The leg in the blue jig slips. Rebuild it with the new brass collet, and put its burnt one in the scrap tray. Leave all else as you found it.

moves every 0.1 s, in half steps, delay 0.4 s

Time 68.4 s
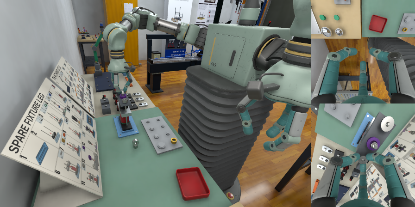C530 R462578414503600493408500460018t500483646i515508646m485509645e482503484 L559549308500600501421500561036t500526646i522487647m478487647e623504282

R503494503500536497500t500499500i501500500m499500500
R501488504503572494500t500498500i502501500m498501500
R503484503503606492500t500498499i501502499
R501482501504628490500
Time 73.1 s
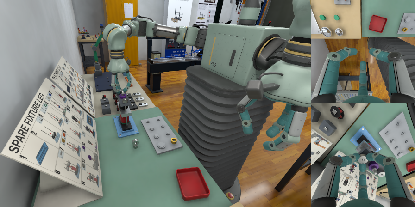C530 R462578414503600493577493436018t500483646i515509645m485508646e480512486 L559549309500600501421500561036t500526646i522487647m478487647e623504282

R501496501496370510500
R501496501496370510500
R501496501496370510500
R501496501496370510500
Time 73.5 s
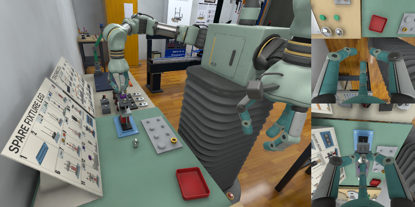C530 R462578414503600493599498512018t500483646i515509645m485508646e481509485 L559549308500600501421500561036t500526646i522487647m478487647e623504282

R501496501494370508500
R501496501494370508500
R501496501494370508500i487490492m518493490
R501496501496370510500
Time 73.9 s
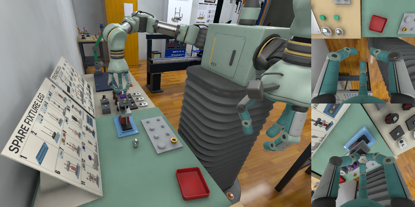C530 R462578414503600493560504580018t500483646i515509645m485508646e481507485 L559549309500600501421500561036t500526646i522487647m478487647e623504282

R501496501494370511500
R501496501496370510500
R501496501494370508500
R501496501496368510500
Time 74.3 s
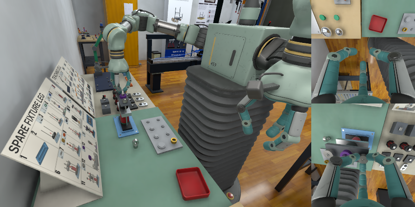C530 R462578414503600493483507598018t500483646i515508645m485508646e481505484 L559549309500600501421500561036t500526646i522487647m478487647e623504282

R503496500494368508500t500513494i486490492m517493491
R503496500496370510500
R503496500496370510500
R503496500496394507500
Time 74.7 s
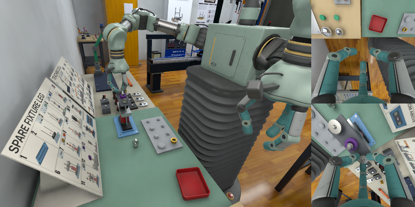C530 R462578414503600493417506555018t500482646i515508645m486508646e481504484 L559549309500600501421500561036t500526646i522487647m478487647e623504282

R503496500497436503500
hold
hold
hold
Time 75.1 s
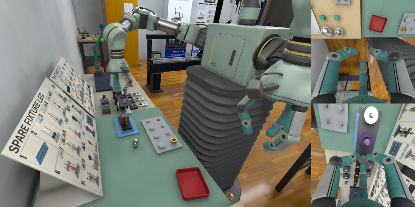C530 R462578414503600493403501478018t500483646i516508646m486508646e482502484 L559549309500600501421500561036t500526646i522487647m478487647e623504282

R504494499500516500500t500510495i489492494m512495494
R504492499501538499500t500503498i496497498m504498498
R504488499501576496500t500499500i501500500m499500500
R504484501503608492500t500498500i501502500m498500500e501494496
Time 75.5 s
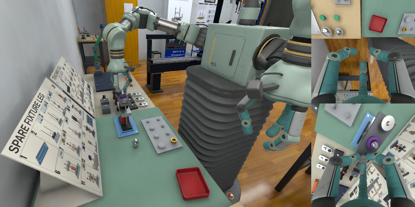C530 R462578414503600493408500460018t500483646i516508646m486508646e482502484 L559549309500600501421500561036t500526646i522487647m478487647e623504282

R504480501503630489500i502502500
R503482503504636490500i501501500m500499499
R503488503504638490500
R501494504504638490500t500499500i501501500m498501500
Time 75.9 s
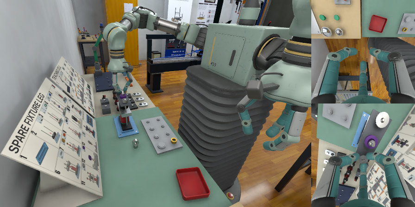C530 R462577414503600493401502488021t500481646i516508646m484510646e482502484 L559549309500600501421500561036t500526646i522487647m478487647e623504282

R501498504504638490500m498501501
R500498503503636492500i501501501m498501501
R503498503503636492500t500499501i501501501
R503500503503636492500m499501500
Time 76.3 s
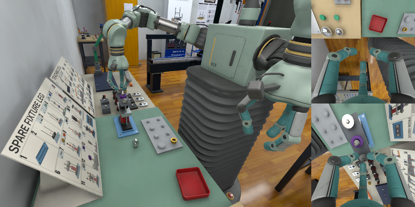C530 R462574414503600493426507566023t500480646i518509646m484509646e482501484 L559549308500600501421500561036t500526646i522487647m478487647e623504282

R501498501503638489500t500499500
R500498503503638489500
R500498503504638490500
R503498503504636490500
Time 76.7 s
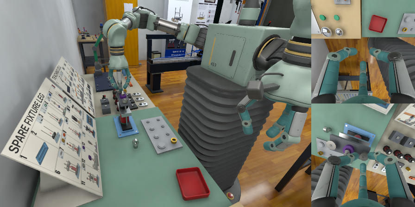C530 R462574414503600493501507600027t500479647i519510647m482510646e482503485 L559549308500600501421500561036t500526646i522487647m478487647e623504282

R503498503504636490500
R501496501504638490500
R501498501504638490500
R501498501504638490500e497512497
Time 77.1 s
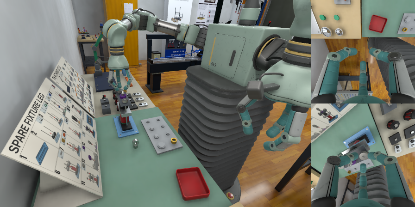C530 R462575414503600493577502564028t500478646i519511647m481511646e481506485 L559549308500600501421500561036t500526646i522487647m478487647e623504282

R503498503504636490500
R503498503504636490500
R503504503504638490500
R500510503503638492500
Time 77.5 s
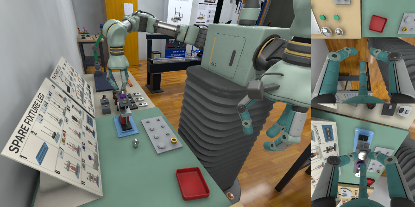C530 R462574414503600493599496484028t500478646i519511647m481511646e481508486 L559549308500600501421500561036t500526646i522487647m478487647e623504282

R500514503503638492500
R501516501503628492500
R503510503502590493500
hold
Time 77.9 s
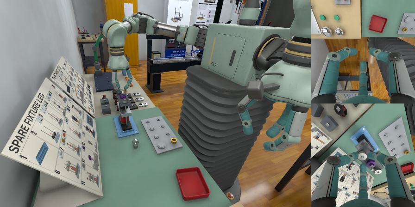C530 R462575414503600493552493415028t500478646i519511647m481511646e480511486 L559549308500600501421500561036t500526646i522487647m478487647e623504282

hold
hold
R501498501500500500500
Rt500504500i496498500m503498500
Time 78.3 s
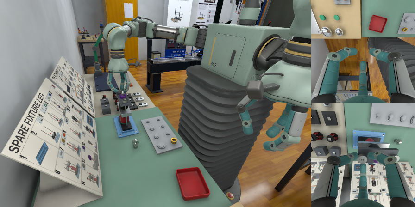C530 R462578414503600493485493401028t500478646i519511647m481511646e480515486 L559549308500600501421500561036t500526646i522487647m478487647e623504282

Ri495498500m504498500
Rt500504500i495497500m504498500
Rt500501499i498499499m501499499
Rt500505498i494497497m506496497
Rt500509496i489494494m511493494
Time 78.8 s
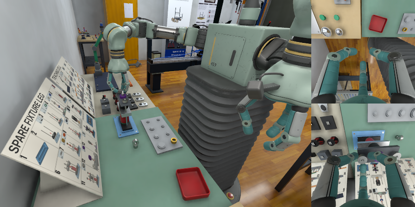C530 R462578414503600493483493402024t500480646i517510647m482510646e480515486 L559549308500600501421500561036t500526646i522487647m478487647e623504282

R503498503500492500500t500510496i489493494m512493494
R501496504499456504500i490494494m511493494e500488494
R500496503497412506500
R500496503496382510500
R500496503496372510500
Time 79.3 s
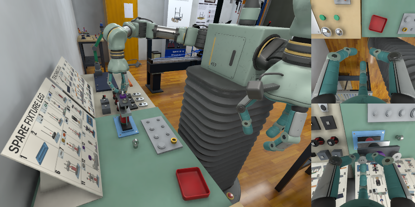C530 R462578414503600493484493401019t500482646i513508646m484510646e480515486 L559549308500600501421500561036t500526646i522487647m478487647e623504282

R500496503496370510500t500510495i490492493m513493493
R501496501496370510500t500511495i488491493m515492492
R500496500496370510500t500513494i487490492m516490491
R501496501496370510500
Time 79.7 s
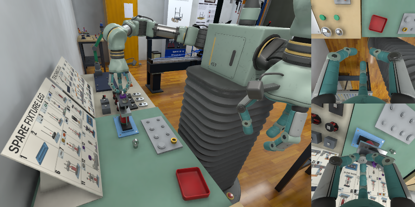C530 R462578414503600493545492411019t500482646i513509646m484509646e480512486 L559549308500600501421500561036t500526646i522487647m478487647e623504282

R501496501496370510500
R503496500496370510500i487490492
R503496500496370510500
R501496499496368510500
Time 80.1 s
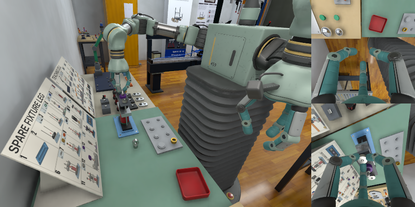C530 R462578414503600493596495471018t500482646i513508645m485509646e480510486 L559549309500600501421500561036t500526646i522487647m478487647e623504282

R501496499496368510500
R501496499496370510500
R503496500496370510500
R503496500496370510500
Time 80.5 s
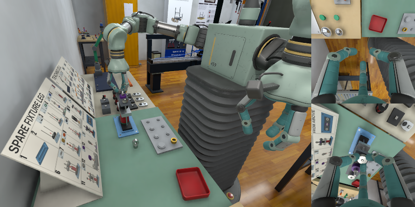C530 R462578415503600493587501550018t500482646i513508645m485509646e481508485 L559549309500600501421500561036t500526646i522487647m478487647e623504282

R504496499494370508500
R504496499494370508500
R504496499496370510500
R506496500496370510500i488490493
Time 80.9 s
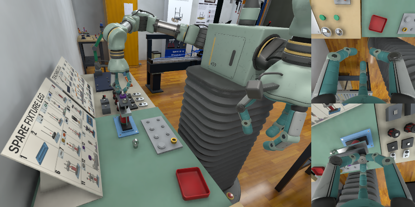C530 R462578415502600493523506597018t500482646i513508645m485509646e481506485 L559549309500600501421500561036t500526646i522487647m478487647e623504282

R506496500497368508500
R504496501497368508500
R503494500497370508500
R504494501494370508500
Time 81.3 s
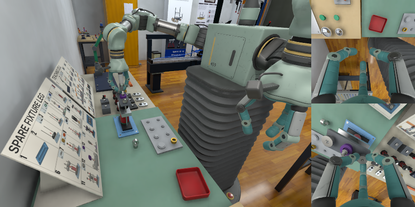C530 R462578414502600493446507584018t500482646i513508645m485509646e481504485 L559549309500600501421500561036t500526646i522487647m478487647e623504282

R504496501494370508500e502490493
R503496503496378507500
R503494503497416506500t500514493m514489492
R503490503500458503500
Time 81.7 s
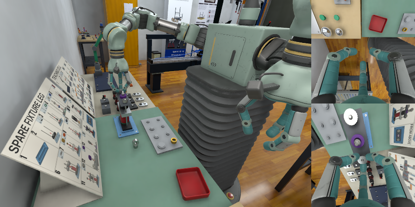C530 R462577414503600493402504517018t500482646i514508645m485509645e482502484 L559549308500600501421500561036t500526646i522487647m478487647e623504282

hold
Rt500510495i493493496m508492495
hold
hold
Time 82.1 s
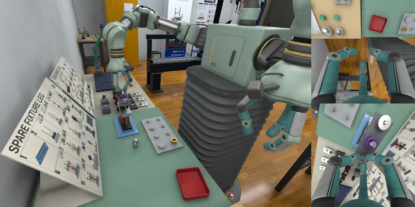C530 R462577414503600493408500461018t500482646i514508645m485509646e482501484 L559549308500600501421500561036t500526646i522487647m478487647e623504282

hold
R503476503504500501500
R504452501510502504500
R507432504511516506500t500511495i492493496m510491494
R514432509510538504500t500510495i493494496m509492494
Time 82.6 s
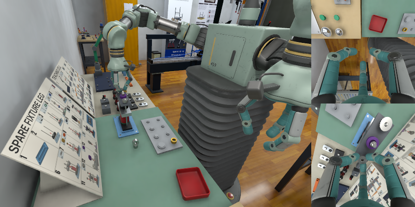C530 R462576414503600493408500460019t500482646i514508646m485509646e482500483 L559549308500600501421500561036t500526646i522487647m478487647e623504282

R525456515506574500500
R536486521503604500500
R541510525500624500500t500511495i492493496m509491495
R543520528500632500500t500513494i490492495m511490494
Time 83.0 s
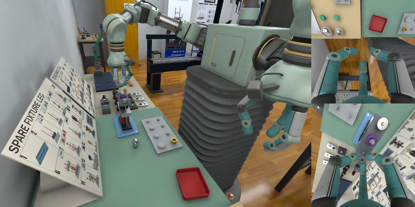C530 R463567415500600499405500469018t500481646i514507646m485509646e484493482 L559549308500600501421500561036t500526646i522487647m478487647e623504282

R543524528500634500500t500514493i489491493m513490492
R545524526500634500500t500515493i488491493m514489492
R545526526500634500500
R545528526499634499500
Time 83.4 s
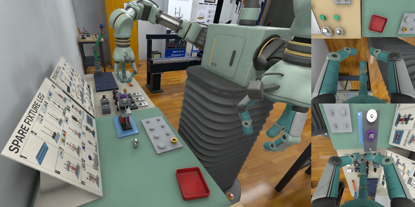C530 R470567418500600500407500538018t500481646i514507646m485508645e485493486 L559549308500600501421500561036t500526646i522487647m478487647e623504282

R543538528499632499500
R542546526500632500500
R542566526500626500500e491550514
R538582522500616500500
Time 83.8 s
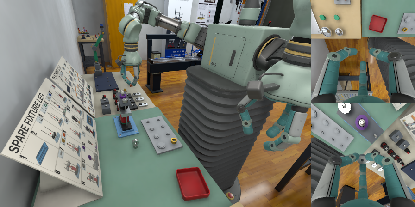C530 R478572423500600500466500594018t500481646i513507646m485508645e484498491 L559549308500600501421500561036t500526646i522487647m478487647e623504282

R529596516500584500500
R518602510500550500500
R508604506500522500500
R503602503t500514494i491492495m512490493
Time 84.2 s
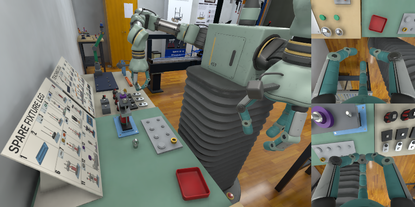C530 R485583427500600500542500591018t500481646i513507646m485508645e483507495 L559549309500600501421500561036t500526646i522487647m478487647e623504282

R501598501t500512494i493493496m510491494
R501588501t500514493i491492494m511490493
R503572503t500515492i489491493m513489492
R503554503
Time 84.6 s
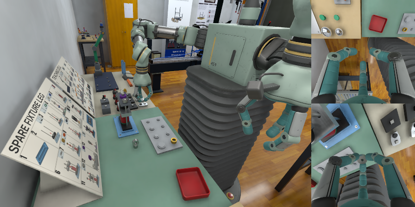C530 R487602428500600500562500579018t500481646i514507646m485508645e481520494 L559549308500600501421500561036t500526646i522487647m478487647e623504282

R501538501t500513494i492492495m511490493
R501528501t500511495i494494497m508492495
hold
hold
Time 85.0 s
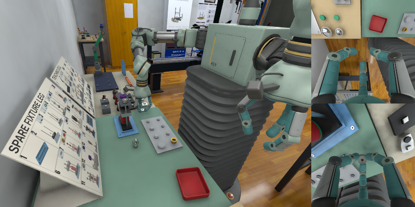C530 R487617428500600500562500579018t500481646i514507646m485508645e481529492 L559549308500600501421500561036t500526646i522487647m478487647e623504282

R500498503
hold
hold
hold
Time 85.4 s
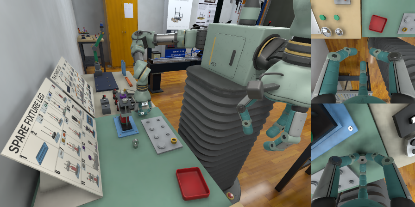C530 R487620428500600500562500579019t500481646i514507646m485508646e481532491 L559549308500600501421500561036t500526646i522487647m478487647e623504282

R501498501t500509496i495495497m506494496
Rt500503499i498498499m502498499
Rt500499500i501500500m499500500
Rt500498500i502501500m498501500
Rt500497500i503502500m497501500
Ri503502500m498501500
hold
